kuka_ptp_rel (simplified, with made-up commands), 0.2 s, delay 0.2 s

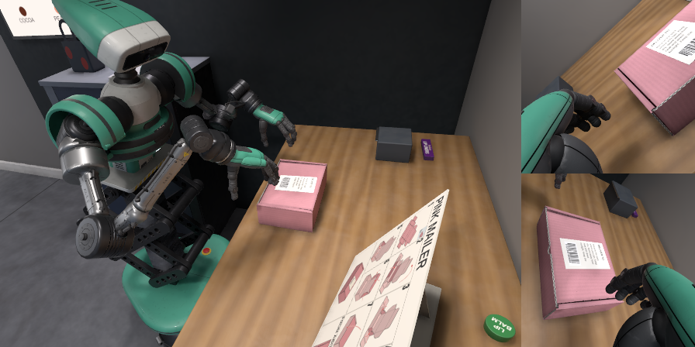R joints 56 41 -17 110 73 -95 -13, 522 -186 176, 3 2 -100, 61 79 4, 83, tips 15 -3 125, 21 96 126, 4 96 125, -13 97 122, -27 93 108. L joints 27 35 -17 138 23 -91 31, 482 160 98, 20 -3 -98, -97 14 -21, 83, tips 15 2 125, 21 -95 126, 4 -95 126, -13 -97 122, -28 -97 106. Torso joints 182. Base. Camera 792 -768 649, -32 76 -57, 94 32 -9

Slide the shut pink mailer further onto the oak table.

R: PTP_REL {A1 -2.17, A2 1.69, A3 2.27, A4 1.71, A5 -1.46, A6 0.54, A7 3.96}
L: PTP_REL {A1 1.56, A2 1.05, A3 2.52, A4 -3.12, A5 3.60, A6 -0.29, A7 -2.75}
L: GRIP(82.3)
